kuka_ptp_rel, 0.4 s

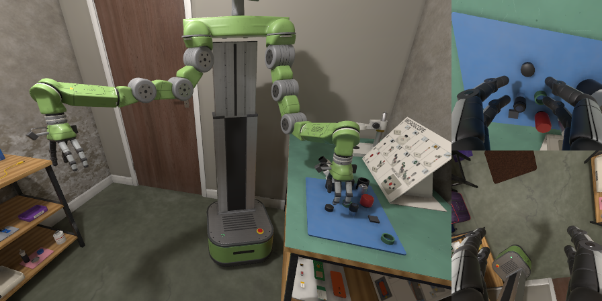R joints 58 44 39 19 146 122 -153, 432 -698 997, 15 2 -99, -58 -81 -11, 126, tips 18 -74 147, 18 74 147, -18 74 147, -18 -74 147. L joints 10 26 -2 82 128 131 105, 560 299 838, 2 7 -100, -96 27 0, 57, tips 18 36 147, 18 -37 146, -18 -36 147, -18 36 146. Torso joints 742. Base. Camera 1175 -187 1348, -90 9 -42, 11 99 -3

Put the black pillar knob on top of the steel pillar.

L: PTP_REL {A1 0.03, A2 0.03, A3 -1.65, A4 -1.72, A5 3.54, A6 -5.51, A7 3.20}
L: GRIP(39.5)
L: SET_thumb({thumb_x 0.0, thumb_y -9.0, thumb_z -1.0})
L: SET_index({index_x 0.0, index_y 12.3, index_z -1.9})
L: SET_middle({middle_x 0.0, middle_y 12.3, middle_z -2.0})
L: SET_ring({ring_x 0.0, ring_y -11.5, ring_z -2.1})
